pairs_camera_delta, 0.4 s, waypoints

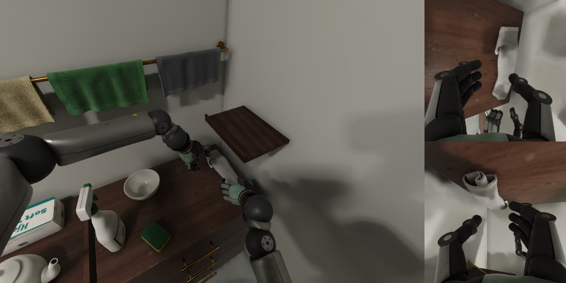R 85 173 705, -18 -6 98, -96 21 -16, 50, tips 0 -34 145, 23 33 146, 0 33 147, -23 33 147. L -49 78 757, 31 40 86, 78 -62 1, 50, tips 0 35 145, 23 -33 147, 0 -33 147, -23 -33 147. Base. Head -8 42. Camera 706, 0 -74 -67

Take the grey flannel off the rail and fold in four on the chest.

R: position x=-3 y=+2 z=-5 rotation rx=-0.2 ry=-0.5 rz=-0.4 grip=+1 thumb thumb_x=+0 thumb_y=+0 thumb_z=+0 index index_x=+0 index_y=+0 index_z=+0 middle middle_x=+0 middle_y=+0 middle_z=+0 ring ring_x=+0 ring_y=+0 ring_z=+0 | L: position x=-8 y=+3 z=-7 rotation rx=-0.4 ry=-1.0 rz=+0.9 grip=-1 thumb thumb_x=+0 thumb_y=+0 thumb_z=+0 index index_x=+0 index_y=+1 index_z=+0 middle middle_x=+0 middle_y=+1 middle_z=+0 ring ring_x=+0 ring_y=+0 ring_z=+0
